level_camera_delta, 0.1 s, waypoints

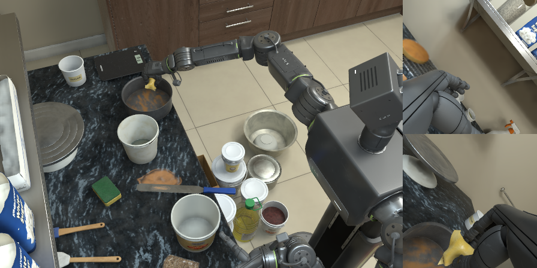R -194 1083 1105, -29 94 18, -95 -30 6, 18, tips 13 13 105, 17 44 106, 3 43 107, -11 40 103, -23 40 92. L 37 909 354, -88 0 48, 47 -13 87, 81, tips 13 10 103, 18 -89 104, 3 -89 105, -11 -90 102, -24 -88 86. Camera 1255, 1 79 62, 100 -1 0

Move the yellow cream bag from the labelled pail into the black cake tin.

R486585535498515505486t501524495i499489495m501492496r501499499l500500500 L500500500
